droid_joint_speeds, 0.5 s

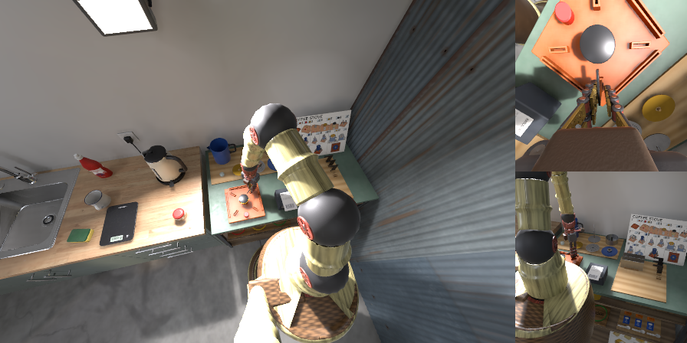R joints -21 25 44 93 -1 18 -119, 486 174 934, 0 -1 -100, 64 77 -1, 14. Torso joints 421. Base. Camera 45 187 1895, 50 -6 -87, -11 -99 0

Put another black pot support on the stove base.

[0.05, -0.24, -0.08, 0.15, 0.00, 0.17, -0.02, 0.85, 0.000, 0.000, 0.000, 0.000]
